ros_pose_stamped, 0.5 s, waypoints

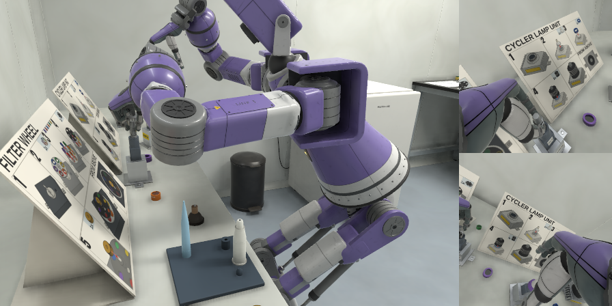R 454 -268 304, 0 0 -100, 100 0 0, 96, tips 15 -12 123, 21 106 124, 4 106 125, -13 107 122. L 527 -36 163, -6 -29 -96, -98 18 0, 6, tips 15 -32 124, 15 -61 125, 7 -45 63, -10 -43 56. Base. Camera 335 871 423, -8 -93 -36, -100 9 0
right_pose: {position: {x: 0.4539, y: -0.2683, z: 0.3036}, orientation: {x: 0.707, y: 0.707, z: 0.000, w: 0.000}}
right_gripper: {position: 0.0960}
right_thumb: {thumb_x: 0.0149, thumb_y: -0.0120, thumb_z: 0.1231}
right_index: {index_x: 0.0211, index_y: 0.1056, index_z: 0.1242}
right_middle: {middle_x: 0.0039, middle_y: 0.1063, middle_z: 0.1253}
right_ring: {ring_x: -0.0125, ring_y: 0.1067, ring_z: 0.1216}
left_pose: {position: {x: 0.5272, y: -0.0363, z: 0.1635}, orientation: {x: 0.634, y: -0.759, z: 0.093, w: 0.115}}
left_gripper: {position: 0.0059}
left_thumb: {thumb_x: 0.0149, thumb_y: -0.0323, thumb_z: 0.1243}
left_index: {index_x: 0.0155, index_y: -0.0610, index_z: 0.1249}
left_middle: {middle_x: 0.0070, middle_y: -0.0453, middle_z: 0.0629}
left_ring: {ring_x: -0.0098, ring_y: -0.0426, ring_z: 0.0562}
base: {forward: 0.0000, left: 0.0000, turn_left: 0.000}

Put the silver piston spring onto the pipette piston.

left_pose: {position: {x: 0.5274, y: -0.0363, z: 0.1555}, orientation: {x: 0.634, y: -0.759, z: 0.093, w: 0.115}}
left_gripper: {position: 0.0000}
left_thumb: {thumb_x: 0.0155, thumb_y: -0.0416, thumb_z: 0.1218}
left_index: {index_x: 0.0167, index_y: -0.0512, index_z: 0.1219}
left_middle: {middle_x: 0.0069, middle_y: -0.0454, middle_z: 0.0630}
left_ring: {ring_x: -0.0098, ring_y: -0.0426, ring_z: 0.0561}
base: {forward: -0.0001, left: -0.0001, turn_left: 0.000}
